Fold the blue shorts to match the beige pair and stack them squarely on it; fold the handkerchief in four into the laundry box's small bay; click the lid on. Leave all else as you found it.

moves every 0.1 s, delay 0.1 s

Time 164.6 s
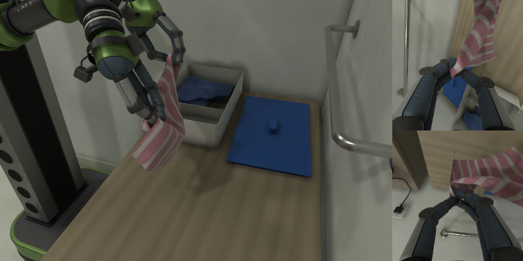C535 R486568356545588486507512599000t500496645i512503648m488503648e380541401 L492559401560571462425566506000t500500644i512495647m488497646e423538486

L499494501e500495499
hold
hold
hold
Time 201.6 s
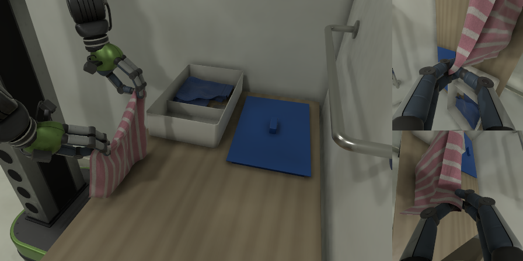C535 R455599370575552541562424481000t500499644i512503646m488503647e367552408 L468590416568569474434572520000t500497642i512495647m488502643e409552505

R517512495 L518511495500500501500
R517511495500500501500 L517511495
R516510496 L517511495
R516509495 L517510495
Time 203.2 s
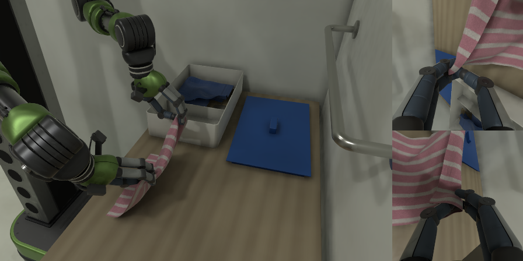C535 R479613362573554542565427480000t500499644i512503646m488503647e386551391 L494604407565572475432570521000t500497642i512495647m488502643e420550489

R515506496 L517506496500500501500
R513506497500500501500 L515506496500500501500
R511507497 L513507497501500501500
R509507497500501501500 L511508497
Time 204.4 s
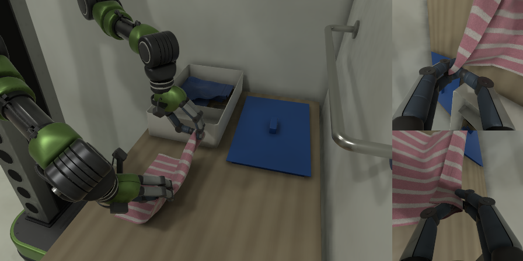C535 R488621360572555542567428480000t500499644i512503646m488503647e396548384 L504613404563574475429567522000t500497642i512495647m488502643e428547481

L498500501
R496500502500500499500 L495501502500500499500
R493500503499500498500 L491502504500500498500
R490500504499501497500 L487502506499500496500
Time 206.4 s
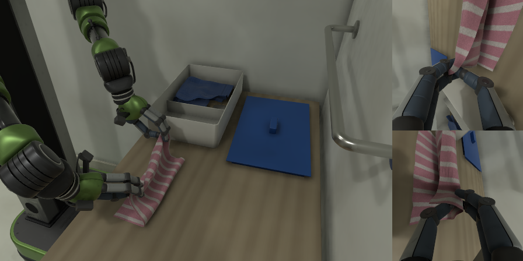C535 R468625365579546540556419482000t500499644i512503646m488503647e378552397 L479622413575560472442580517000t500497642i512495647m488502643e411552500

R490505504 L489508505
R493503503 L492506504
hold
hold
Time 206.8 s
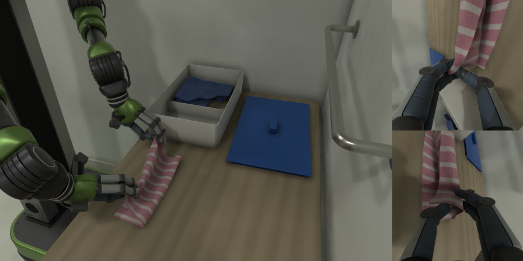C535 R466627366580545540555418483000t500499644i512503646m488503647e377552398 L477625414575559471443580518000t500497642i512495647m488502643e410552502

hold
R502496500 L503494500
R504492499 L506488499
R507488498500500501500 L509483497500500501500
R508486498 L511480496
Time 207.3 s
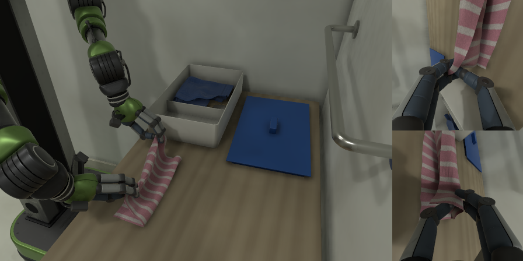C535 R467626366580545540555418483000t500499644i512503646m488503647e377552398 L478623414575560471443580518000t500497642i512495647m488502643e410552501

R510483497500500502500 L513477496500499502500
R511482497 L515476496500499502500
R513480496500500502500 L516474495500500502500
R514478496 L517472495500500502500
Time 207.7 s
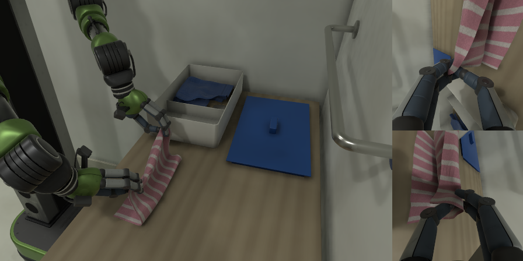C535 R470620365579547540557420482000t500499644i512503646m488503647e378552397 L483615412574561472441579518000t500497642i512495647m488502643e412552499

R516477496500500502500 L518470495501500502500
R516476496 L519470495501500502500
R517476496501500501500 L520470494
R517475495501500501500 L520470494500500502500
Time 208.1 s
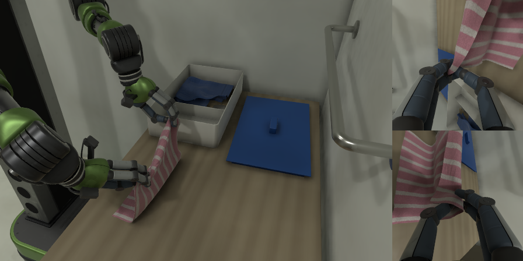C535 R476612363578549540559421482000t500499644i512503646m488503647e381552394 L489605410572563472439577519000t500497642i512495647m488502643e415551495

R517476495 L519471494
R517476495500500501500 L519471494
R517477495500500501500 L519473495501499501500
R517478496 L518474495
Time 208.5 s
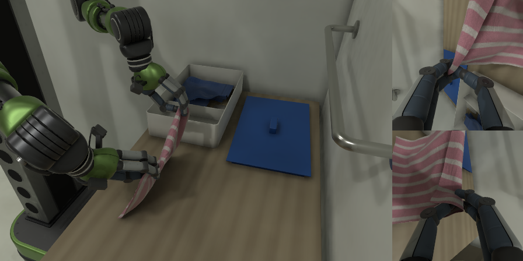C535 R482604361577550540560422482000t500499644i512503646m488503647e386551391 L496595408571565472438576519000t500497642i512495647m488502643e419550490

R516479497500500501500 L516477495
R515481497 L515479496500500501500
R513483497 L513481497
R510485498 L511484498
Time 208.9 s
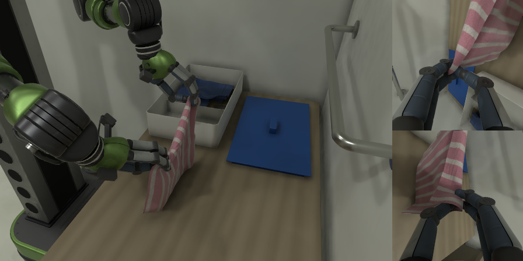C535 R488598360576550540561423481000t500499644i512503646m488503647e390550388 L502587406570566473437575519000t500497642i512495647m488502643e423549486

R506490499 L507490499
R502495500500500501500 L502495500
R497500502 L496500502
R493503503501500501500 L492503503500500501500
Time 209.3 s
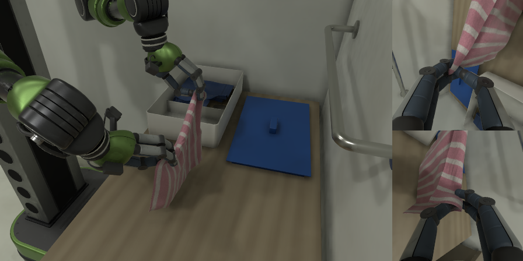C535 R490595359576551540561423481000t500499644i512503646m488503647e391549387 L505584405570566473436575519000t500497642i512495647m488502643e425548485

R490506505 L489506504
R489506505501500501500 L488507505
R488507505 L487507506501500501500
R487508505500500502500 L486507506501500502500
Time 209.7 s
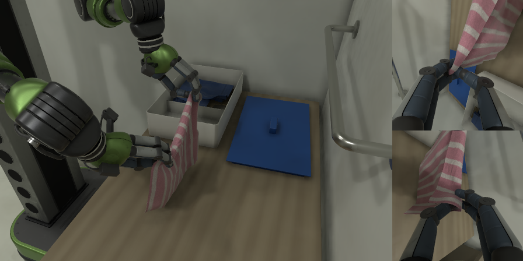C535 R487597360576551541562424480000t500499644i512503646m488503647e389550389 L501586406569567473436574519000t500497642i512495647m488502643e422549487

R486509505 L485509506
R486509505500500502500 L484510506500501502500
R485510505 L483511506
R485510506 L484510506500500501500
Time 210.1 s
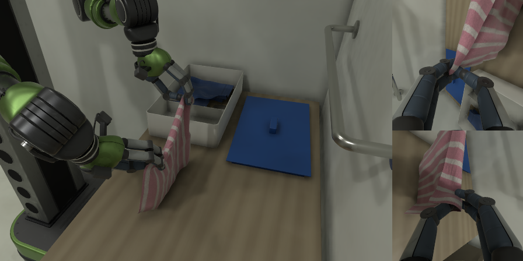C535 R483600361575553541564425480000t500499644i512503646m488503647e386551391 L496590408568569474434572520000t500497642i512495647m488502643e420550490

R490507505 L488508505
R495503503
hold
hold
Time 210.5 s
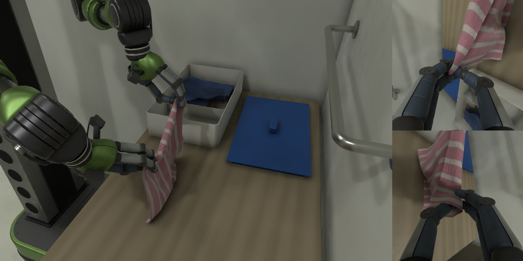C535 R479602362574553541564426480000t500499644i512503646m488503647e384551392 L492592409567569474434572520000t500497642i512495647m488502643e418550491

hold
R494504503 L493504503
R488508504 L487509505500500501500
R484513506 L482514507
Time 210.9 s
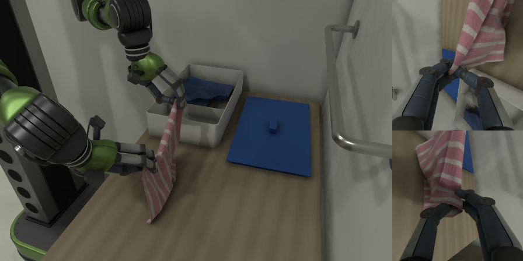C535 R479604363574553541564426480000t500499644i512503646m488503647e383551393 L491593409567569474433572520000t500497642i512495647m488502643e417551492

R483513506500500501500 L481515508500500501500
R483514506 L480515507
R483515506 L480516507500501501500
R483515506 L480516507500500501500
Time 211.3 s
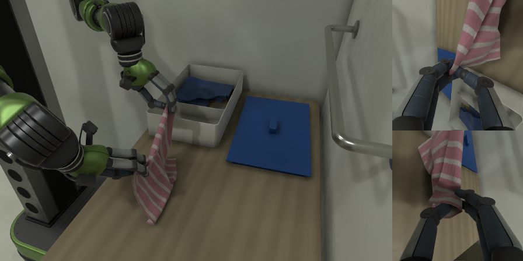C535 R473608364574553541565426480000t500499644i512503646m488503647e380552396 L485599411566570474433571520000t500497642i512495647m488502643e414552496

R483515507 L480517508
R482514507 L479517508501500501500
R482513506500500501500 L479517508
R482514506 L479517508500501502500
